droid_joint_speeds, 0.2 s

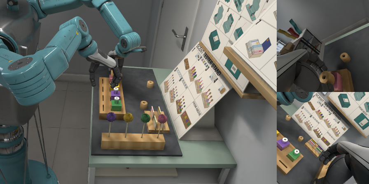R joints 123 60 -91 138 76 -85 76, 420 -200 213, 0 -1 -100, 100 6 0, 50, tips 15 14 124, 24 79 125, 7 79 125. L joints 126 -6 -140 72 136 -95 173, 484 111 102, 0 0 -100, 53 -85 0, 35, tips 15 -22 125, 24 -72 125, 6 -72 125. Torso joints 270. Base. Camera 375 -1062 715, 17 84 -52, 98 -12 13

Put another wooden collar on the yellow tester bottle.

[0.00, -0.01, 0.00, 0.00, 0.00, 0.00, 0.00, 0.47, 0.000, 0.000, 0.000, 0.000, 0.000, 0.000, 0.000, 0.000, 0.000, 0.00, 0.00, 0.01, 0.02, -0.01, 0.02, 0.04, 0.64, 0.000, 0.000, 0.000, 0.000, 0.000, 0.000, 0.000, 0.000, 0.000, 0.000, 0.000, 0.000, 0.00]
